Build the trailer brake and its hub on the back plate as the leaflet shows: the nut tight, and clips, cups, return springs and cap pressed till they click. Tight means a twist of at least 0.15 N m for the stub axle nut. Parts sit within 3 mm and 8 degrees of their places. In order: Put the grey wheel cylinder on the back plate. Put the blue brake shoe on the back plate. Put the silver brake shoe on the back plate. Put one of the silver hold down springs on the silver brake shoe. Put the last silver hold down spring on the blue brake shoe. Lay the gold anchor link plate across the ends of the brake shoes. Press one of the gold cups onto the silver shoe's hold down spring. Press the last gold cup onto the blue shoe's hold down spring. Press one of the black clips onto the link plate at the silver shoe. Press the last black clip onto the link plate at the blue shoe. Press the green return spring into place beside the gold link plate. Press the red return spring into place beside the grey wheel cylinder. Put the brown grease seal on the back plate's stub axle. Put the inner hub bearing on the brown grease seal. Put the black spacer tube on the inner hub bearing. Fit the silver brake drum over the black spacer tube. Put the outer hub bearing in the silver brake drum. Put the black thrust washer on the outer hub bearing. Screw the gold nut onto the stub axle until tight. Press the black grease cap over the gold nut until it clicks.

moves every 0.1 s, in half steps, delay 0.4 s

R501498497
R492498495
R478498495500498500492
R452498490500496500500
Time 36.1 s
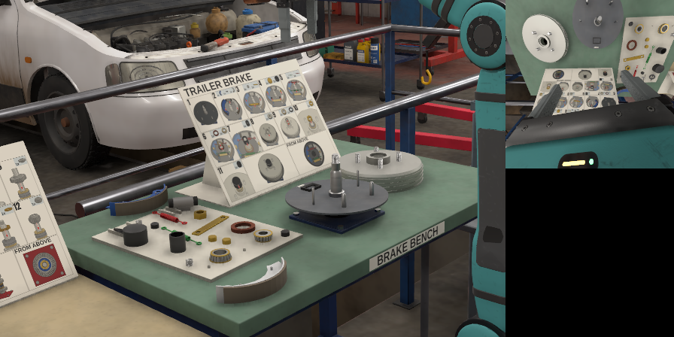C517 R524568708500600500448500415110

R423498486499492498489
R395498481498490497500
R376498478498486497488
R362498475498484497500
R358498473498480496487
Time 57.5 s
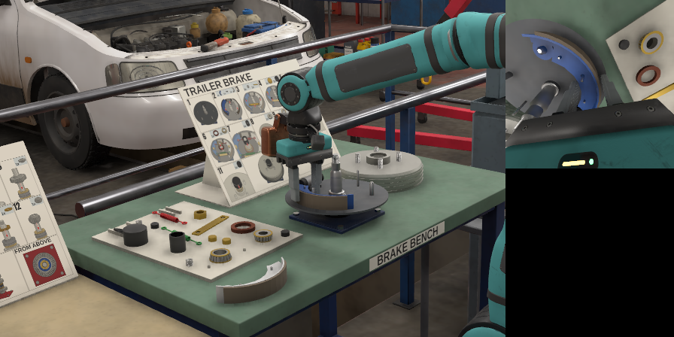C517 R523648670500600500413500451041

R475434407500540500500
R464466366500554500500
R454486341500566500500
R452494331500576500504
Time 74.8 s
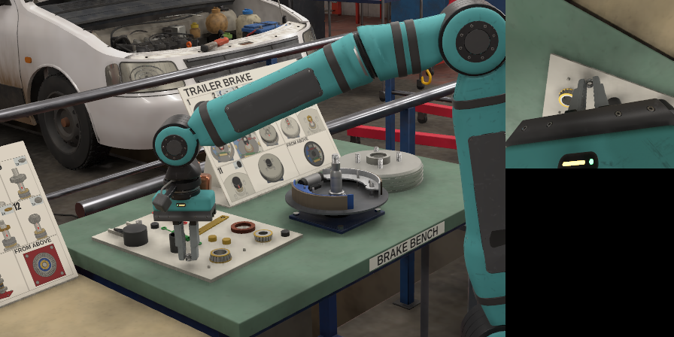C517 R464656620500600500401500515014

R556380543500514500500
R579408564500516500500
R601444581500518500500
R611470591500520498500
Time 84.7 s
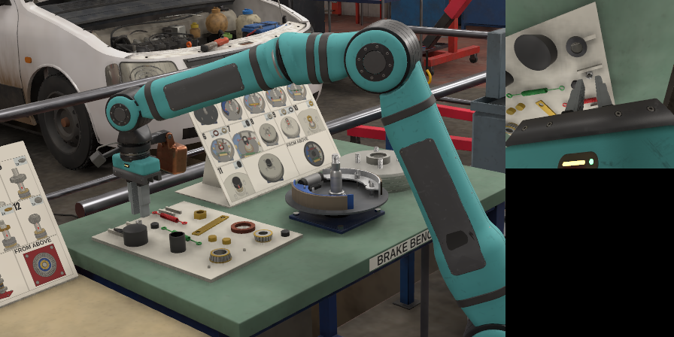C517 R433656676500600500430500571021

hold
hold
R501498501500500500490
hold
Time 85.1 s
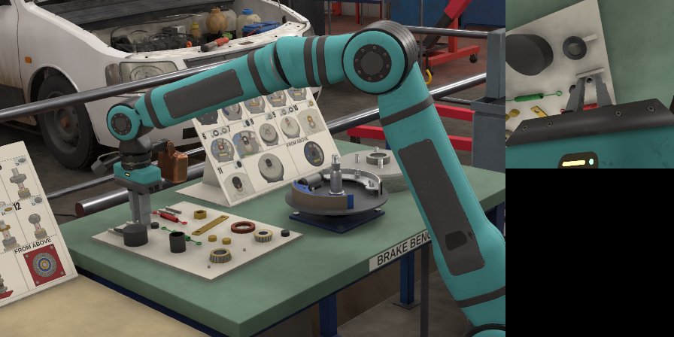C517 R433660676500600500430500571021

hold
R503496500500500500495
R503490500
R503476500
R504452499
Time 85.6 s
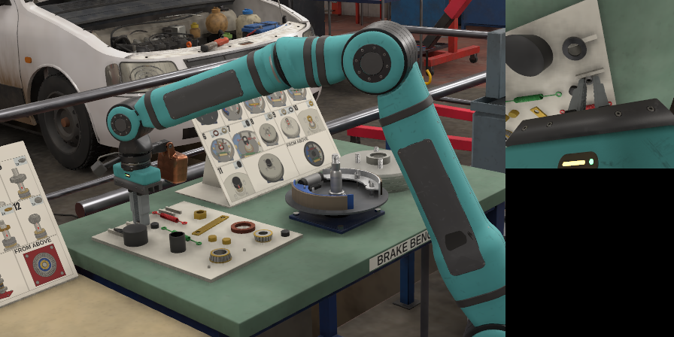C517 R433660676500600500430500571014

R507424499500498500500
R523402497
R545388497500496500500
R575392495
R603410493500496500500
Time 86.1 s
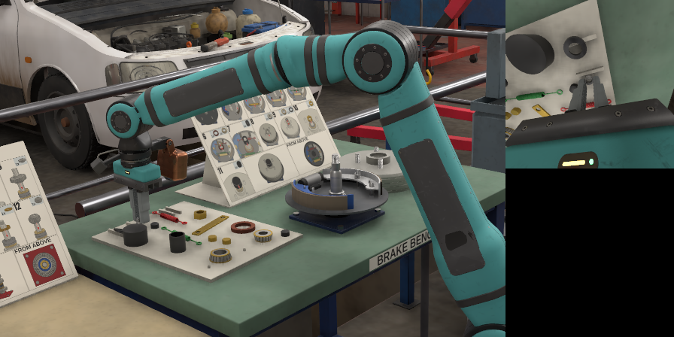C517 R434656676500600500430500571014

R625438489500494500500
R639464487499494499500
R646482487499494499500
R649492488499494499500
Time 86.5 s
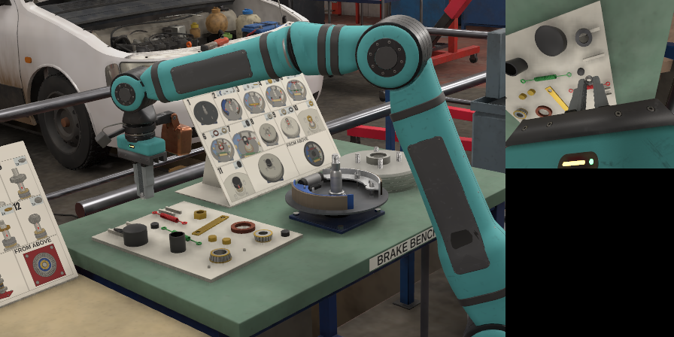C517 R439642676500600500429500570014

R648496488500494500500
R649498488501494499500
R649498486501494499500
R649498487501494499500
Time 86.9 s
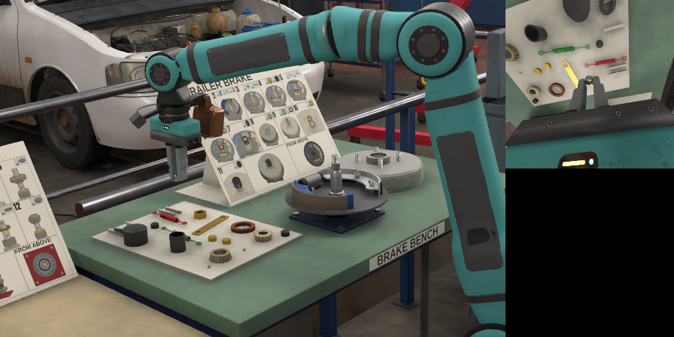C517 R462635674500600500427500568014

R648498487500494500500
R649498486500494500500
R649498487499494498500
R647498486500494497500
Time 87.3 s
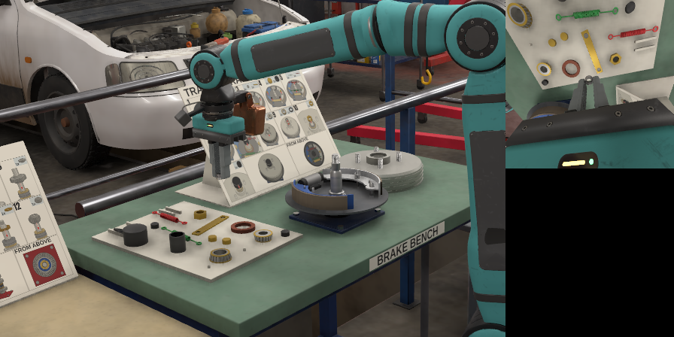C517 R485635672500600500425500566014

R636498486
R619500489502496499500
R592508491
R562518494
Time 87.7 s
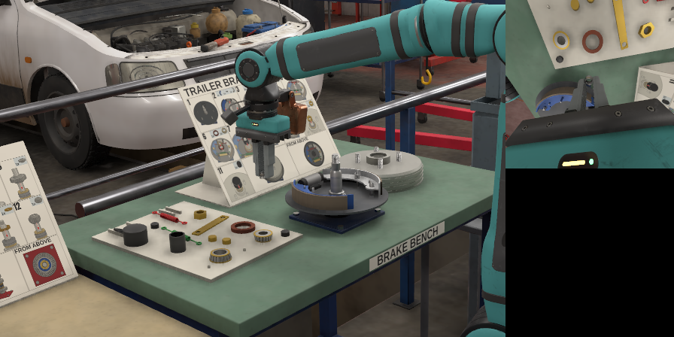C517 R505635671499600500423499563014

R533520497
R516514498
hold
hold
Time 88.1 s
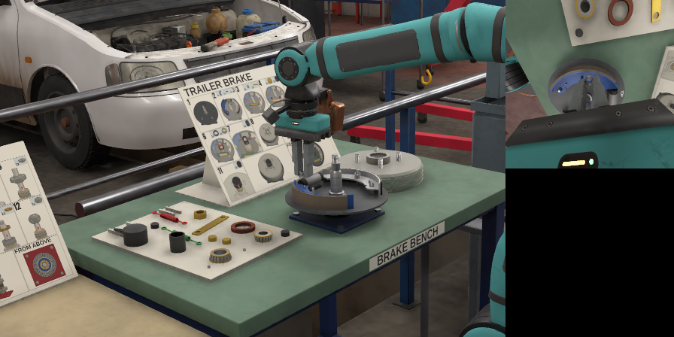C517 R524635669499600500421500562014

hold
hold
R500502500
R499506498
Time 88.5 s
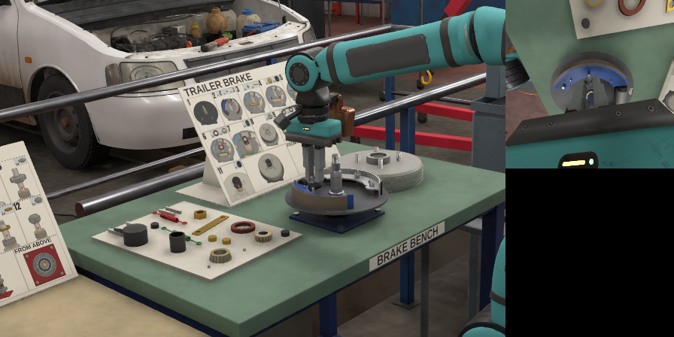C517 R528638669500600500421500561014

R499510498
R500512497
R500512497
R502512499
R502512499
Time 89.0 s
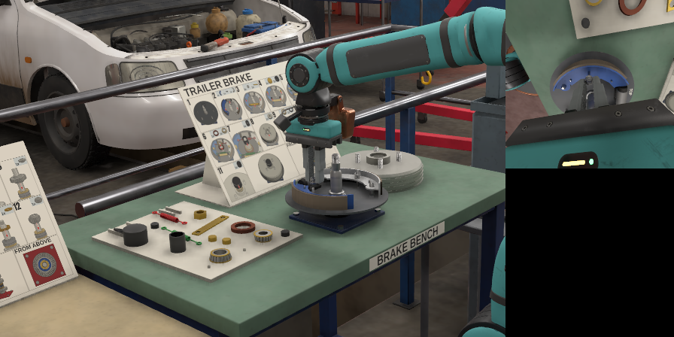C517 R528639669500600500421500561014

R502512499
R502512499
R502512499
R502512499
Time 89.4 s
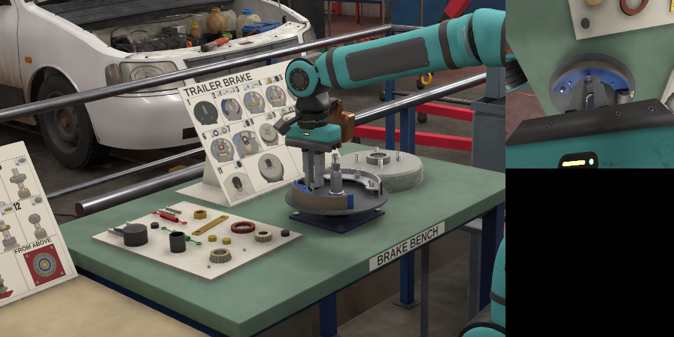C517 R528641668500600500421500561014

R502512499
R502512499
R502510499
R502508499
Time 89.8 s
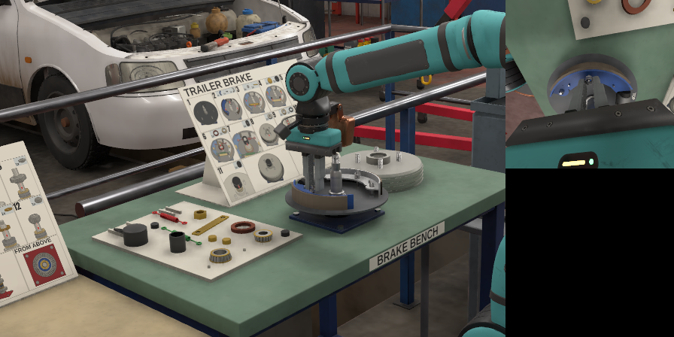C517 R528643668500600500421500561014

hold
hold
hold
R502500499500500500510
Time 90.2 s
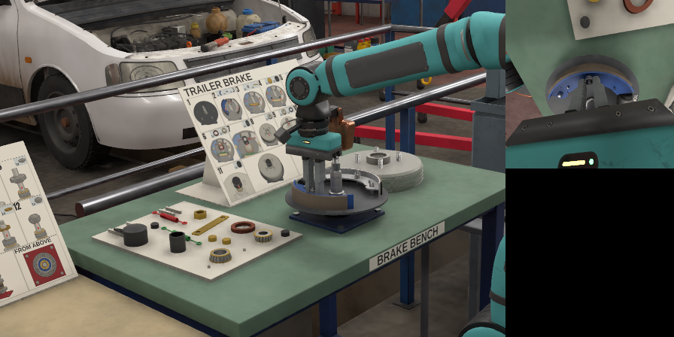C517 R528645668500600500421500561014

R502500499500500500507
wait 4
R502492499
R502478499
R494460499
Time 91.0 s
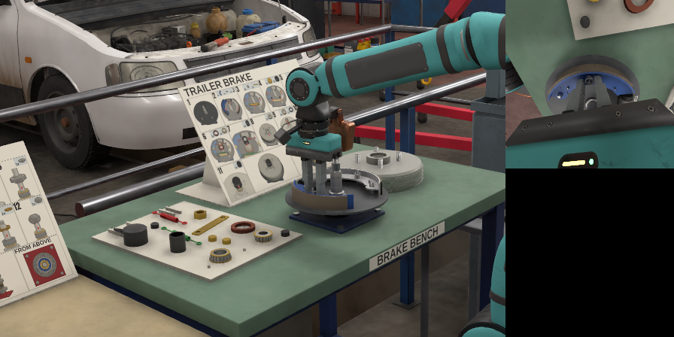C517 R528645668500600500421500561021

R482438499
R454432500500498500504
R418444503500496500500
R387464504500494500504
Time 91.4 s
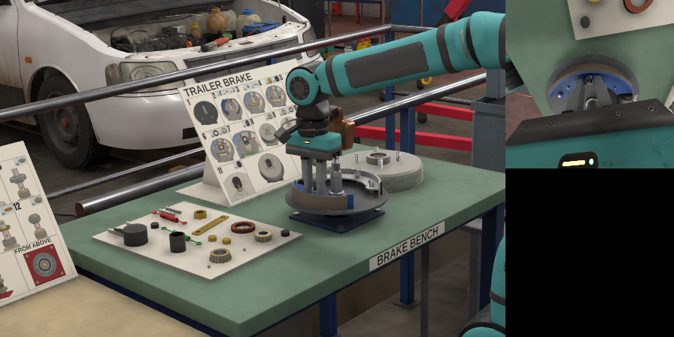C517 R528644668500600500421500561021

R365484505500494500500
R358492504500494500503
R355496503498492501500
R356502503498492501500
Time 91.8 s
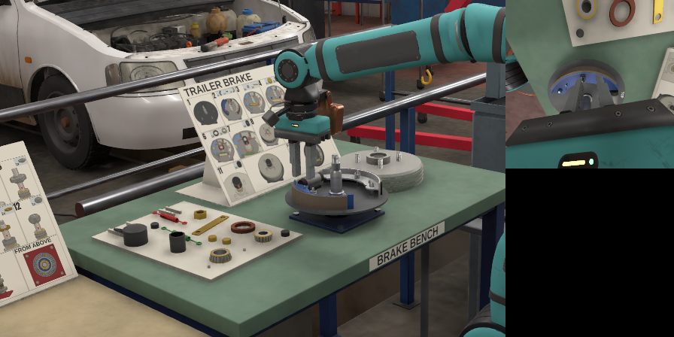C517 R517634669500600500420500560028

R357510503498492501500
R366530503
R383556502501494502500
R410578502
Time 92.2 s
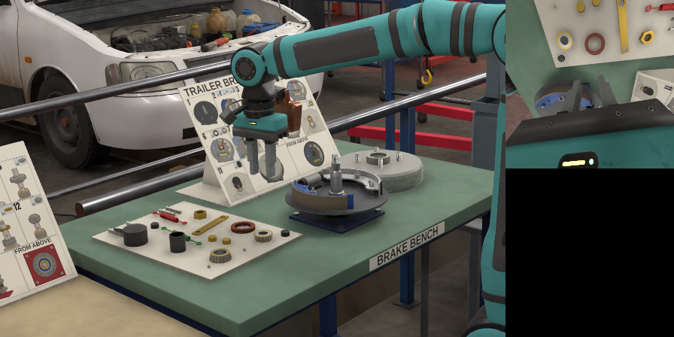C517 R498633670501600500418500557031

R441588501499496503500
R467582500
R487564501
R496544500
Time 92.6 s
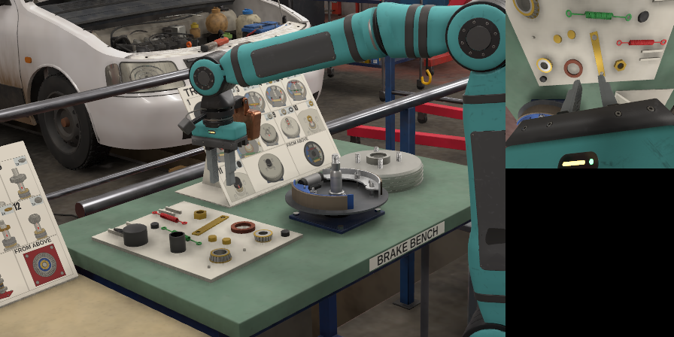C517 R477639670501600500416501555031

hold
R502510499
hold
hold
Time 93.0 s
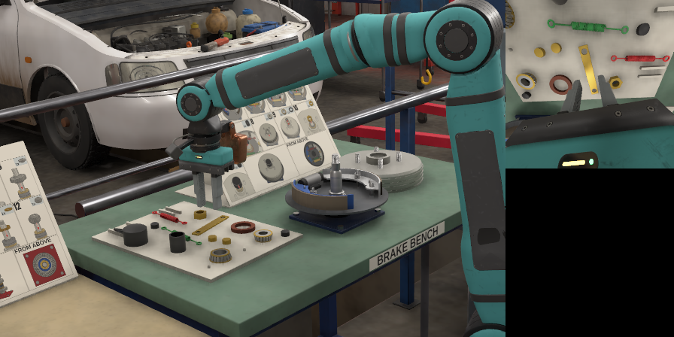C517 R471651670500600500415500553031

hold
R503506501
R504516500
R503530498
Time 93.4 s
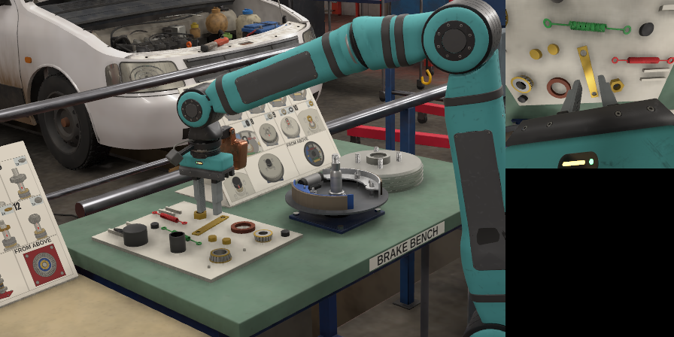C517 R471654670500600500415500553031

R503536498
R502534499
R502526499
R502516499
hold
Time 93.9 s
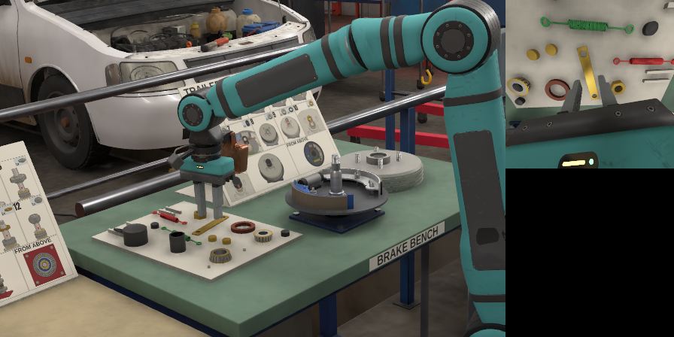C517 R472657670500600500415500553031

hold
hold
R503498501502498499482
hold
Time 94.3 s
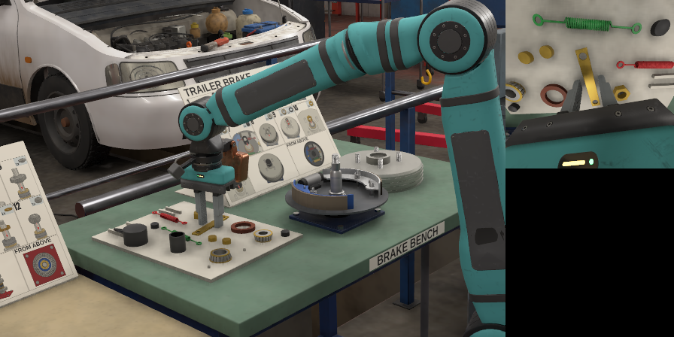C517 R472661670500600500415500553031

hold
R502498499500500500493
R502490499
R502474499
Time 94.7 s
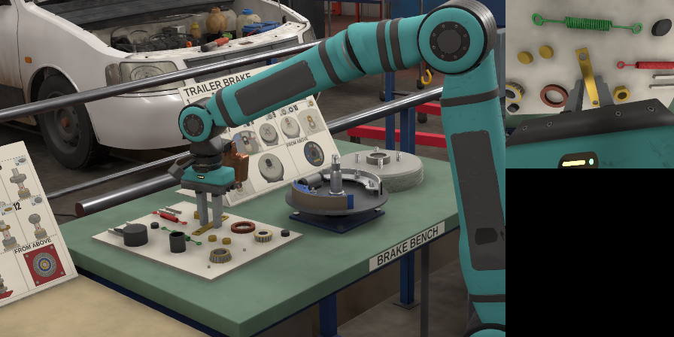C517 R472661670500600500415500553018

R500446500
R502416499
R502388499
R502366499
R509352499500502500500
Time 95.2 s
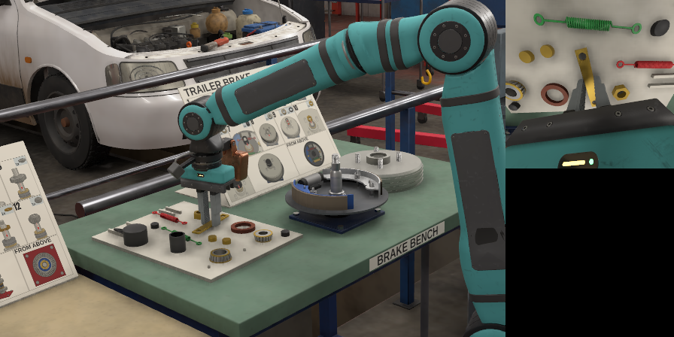C517 R472659670500600500415500553017

R521350499500506500500
R549362500500508500500
R583386499500508500500
R616416498500510500500
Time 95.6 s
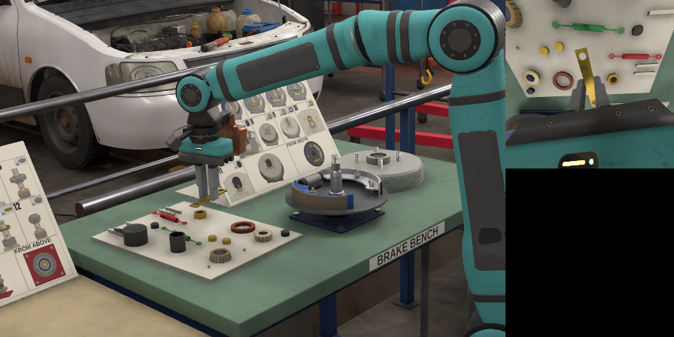C517 R472643670500600500415500553017

R638450497500510500500
R649476497500512500500
R654490498499512498500
R656496499499512498500
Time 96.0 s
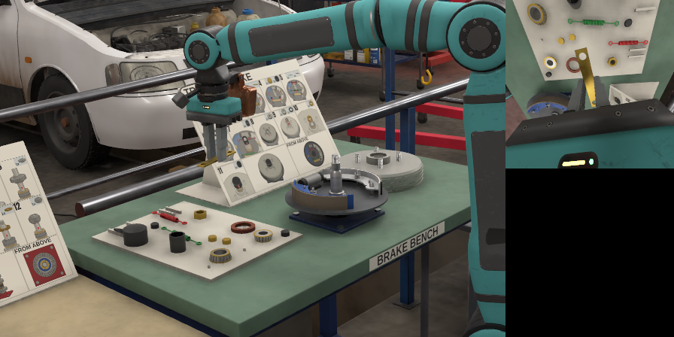C517 R482621670500600500418500557017

R657498498499512498500
R658498497502512499500
R658498497502512499500
R656500496502512499500
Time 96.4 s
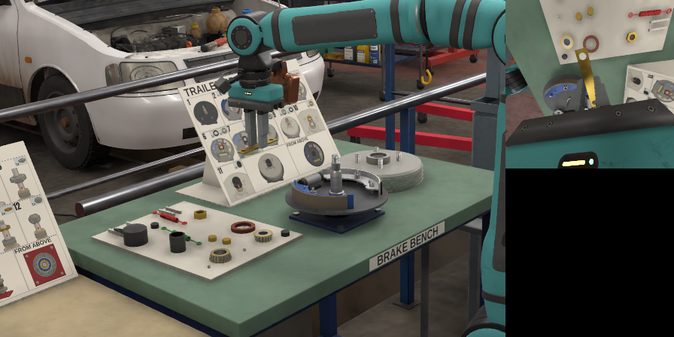C517 R502618670499600500421500561017

R656502496502510499500
R640524497501510499500
R616560499501508499500
R579590499
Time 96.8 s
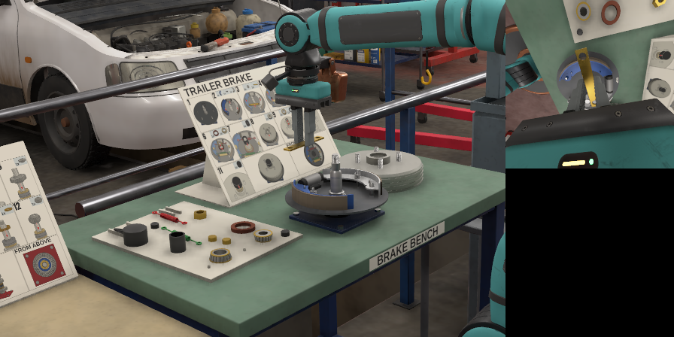C517 R526618670499600500425500566017

R545604501500504497500
R521596499
R508576500
R504550499
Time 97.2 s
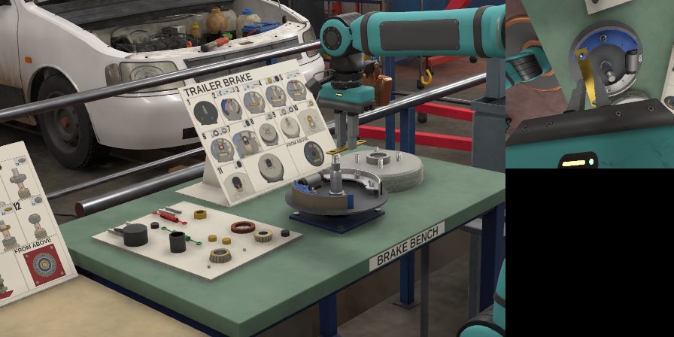C517 R548625670499600500429500570017

hold
R501510499
R501502499
hold
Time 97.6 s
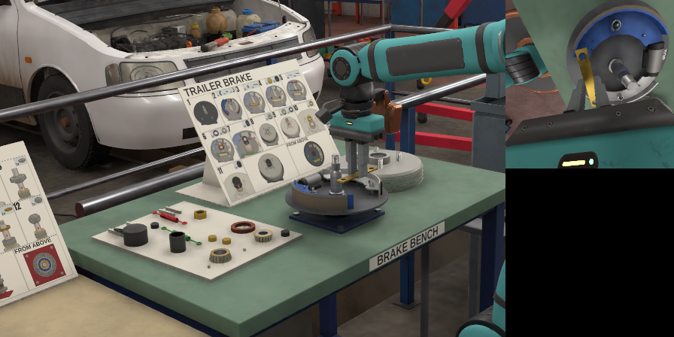C517 R551638670500600500430501571017

hold
hold
R501500499
R500502500
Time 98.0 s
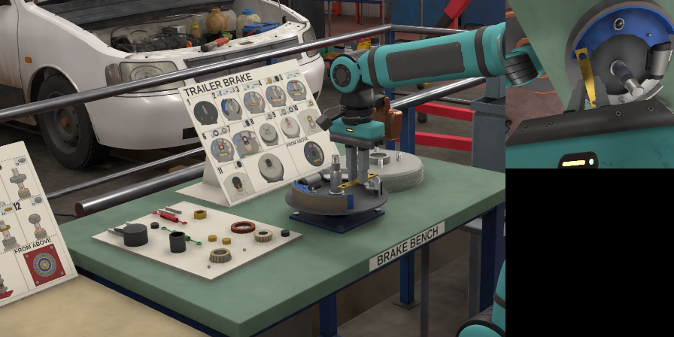C517 R551640670500600500430500571017

R499504501501502501500
R499504501
R499506501
R500508500500500500500
R501510499
R501510499
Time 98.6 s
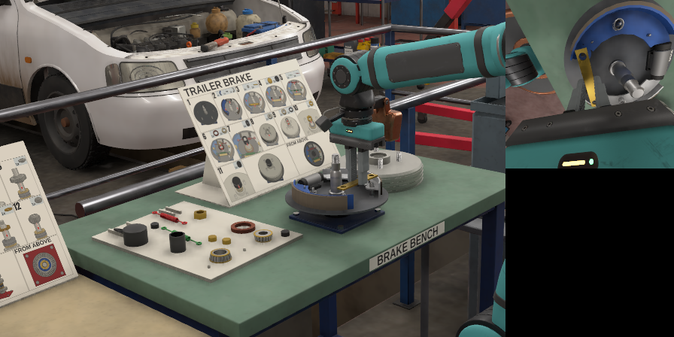C517 R550641670500600500430500571017

R501510499
R503510497
R503510497
R503510497
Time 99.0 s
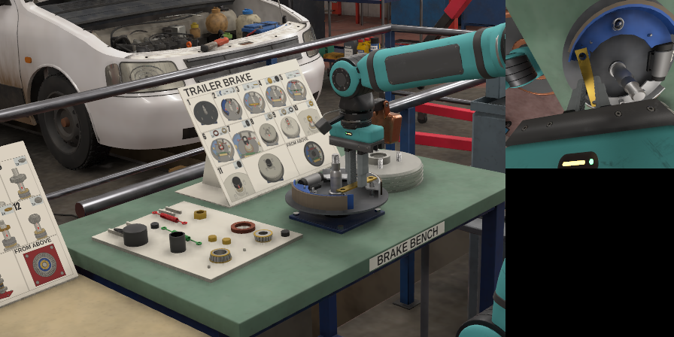C517 R550642670500600500430500572017

R501510499
R501510499
hold
R503504500
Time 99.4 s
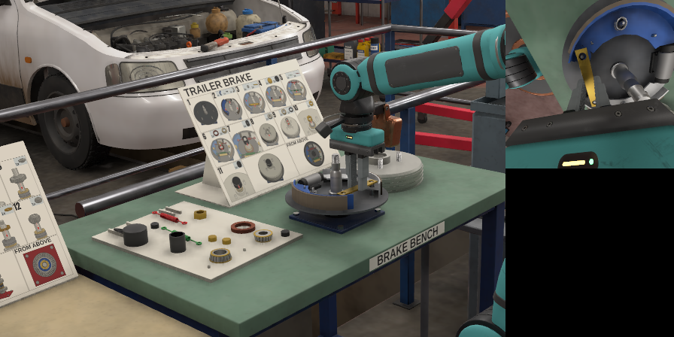C517 R551644670500600500430500571017

hold
hold
R501498499
hold
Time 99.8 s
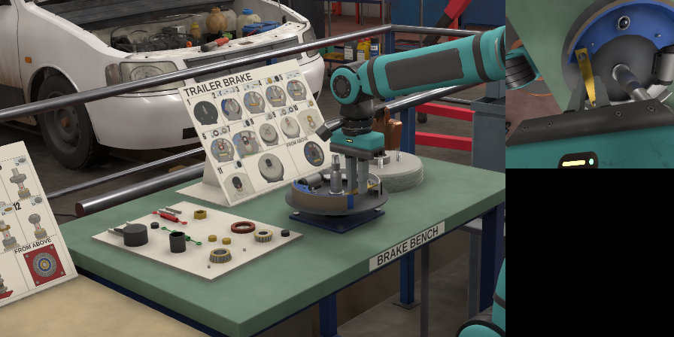C517 R551646670500600500430500571017

hold
R501498499500500500510
R501498499500500500507
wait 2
R501490499
R501476499
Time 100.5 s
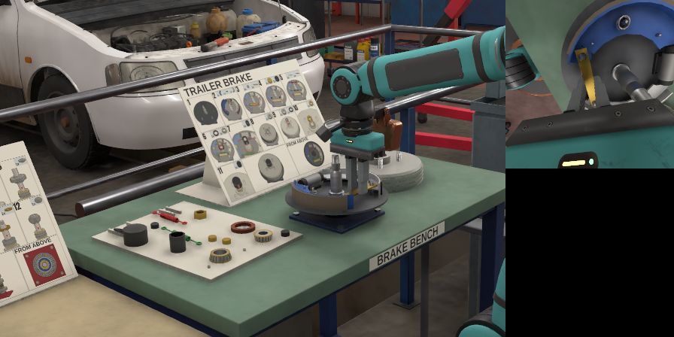C517 R551646670500600500430500572026

R501452499500498500500
R499422499500494500500
R476414493500486500503
R438426483500476500500
R401452473500466500500
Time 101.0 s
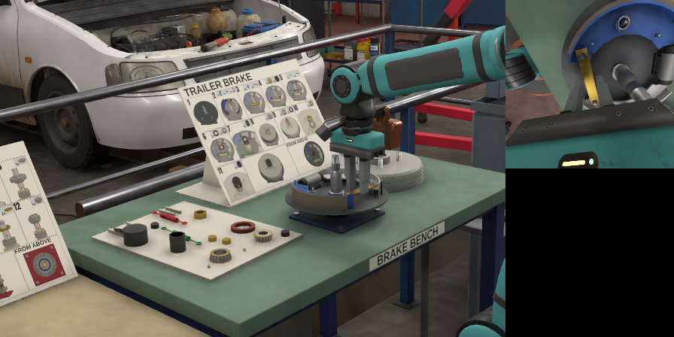C517 R551645670500600500430500572024

R374474466500458500500
R364488464498452501500
R363496462498450501500
R365498463498448501503
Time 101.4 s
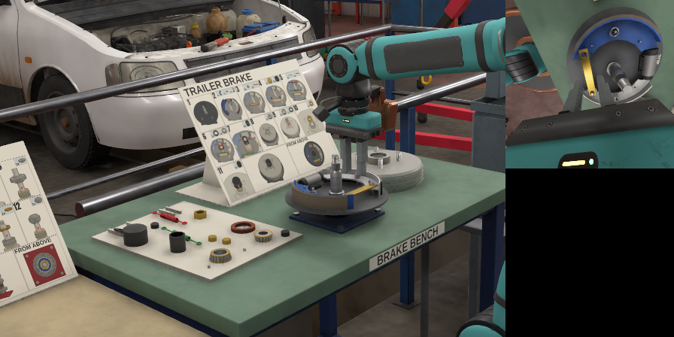C517 R546632668500600500425500566027

R369498464499448503500
R371500464499448503500
R373500464499448503500
R370500463499448502500
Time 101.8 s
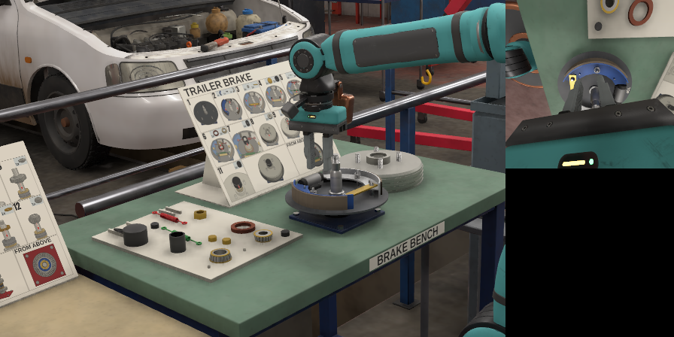C517 R525630663501600500411501545028

R367500464498448500500
R363502464500450500500
R361510463500450502500
R376534465500454502500
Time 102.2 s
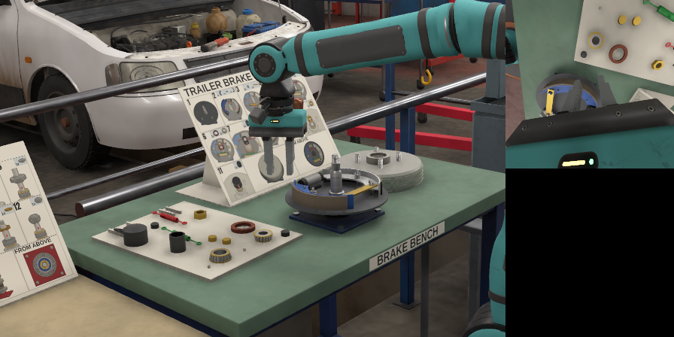C517 R507630659500600500402500522030

R403570472498460502500
R438598482498472502500
R469606490500482502500
R489594495500492502500
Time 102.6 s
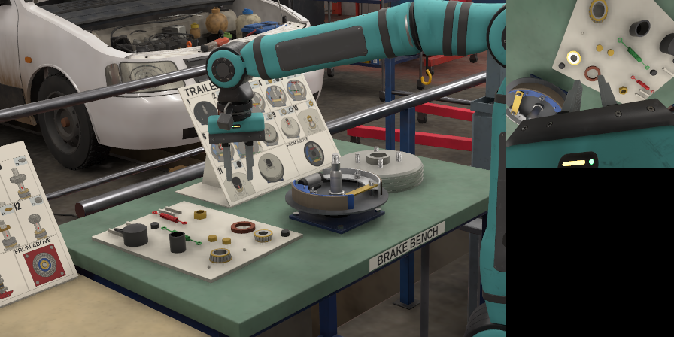C517 R486631653501600500400501494030

R498574500
R502550500
hold
hold
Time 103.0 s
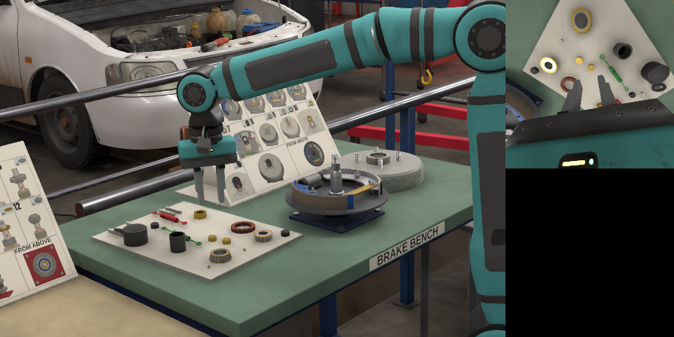C517 R474643650501600500403501476030

hold
hold
hold
R502506499
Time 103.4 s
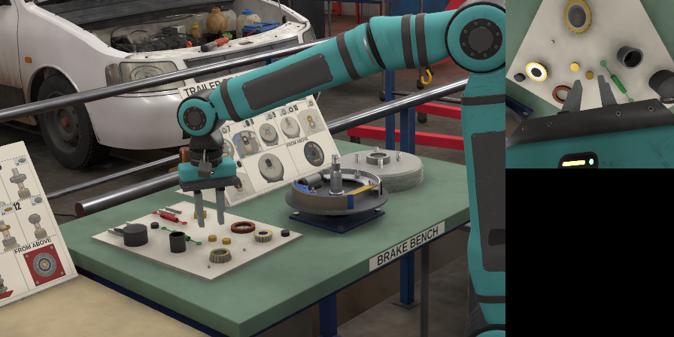C517 R473653650500600500403500475030

R502516499
R502528499
R502536499
R502534500
R502526500
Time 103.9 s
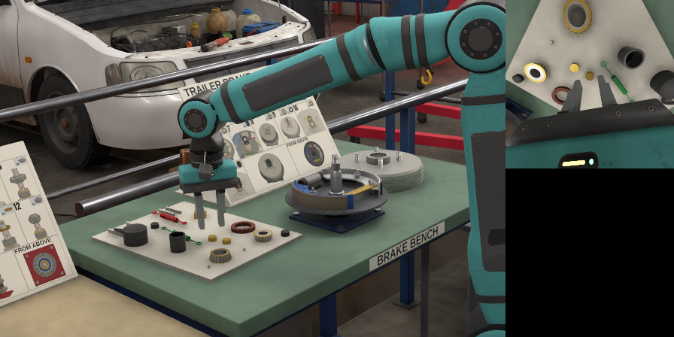C517 R473654650500600500403500475030

R502514500
hold
hold
hold
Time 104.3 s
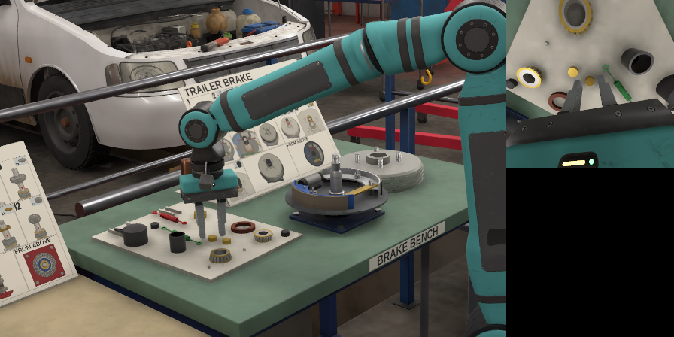C517 R473660650500600500403500475030

R500498500500500500470
hold
hold
R502498499
R502492499
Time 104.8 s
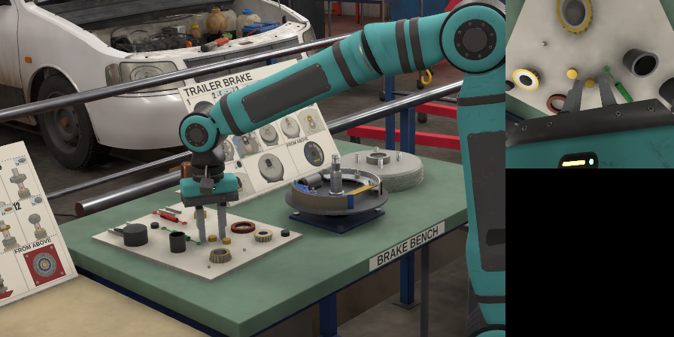C517 R473661650500600500403500475029

R502478499
R504454501
R507424504500498500500
R517402513500496500500
R534388527500494500500
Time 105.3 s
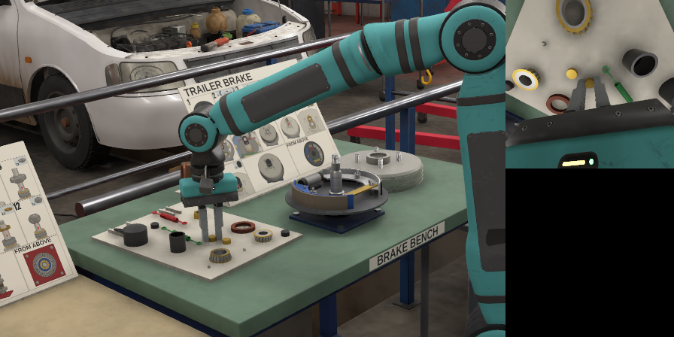C517 R473660650500600500403500475017

R554390545500492500500
R578408563500492500500
R595436577500490500500
R606462586500488500500
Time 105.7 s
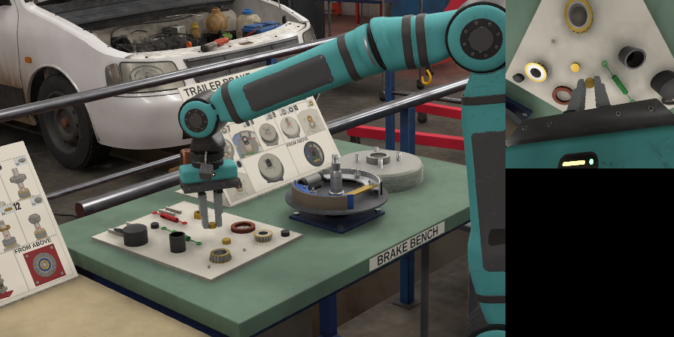C517 R474652650500600500403500474017

R613480589501488498500
R616492590503488499500
R618496592503488499500
R621498589503486499500
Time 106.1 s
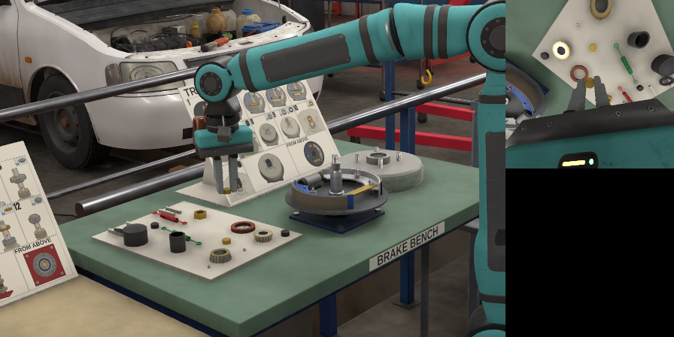C517 R486636660499600499405499470017

R622498585503486499500
R625498581503486499500
R630500573501488498500
R634500562501488498500
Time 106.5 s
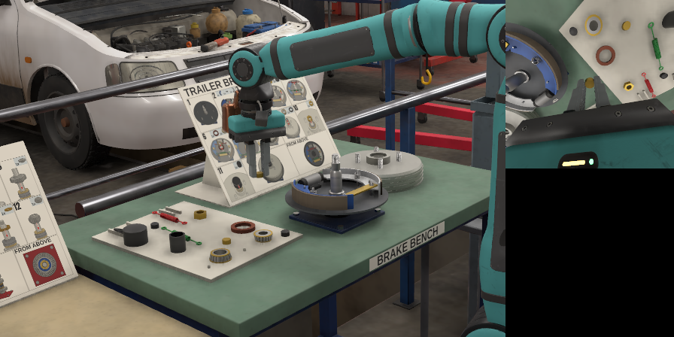C517 R503634674500600499407499463017

R638500549501488498500
R641500535501490498500
R635500521503492499500
R621502511501494498500
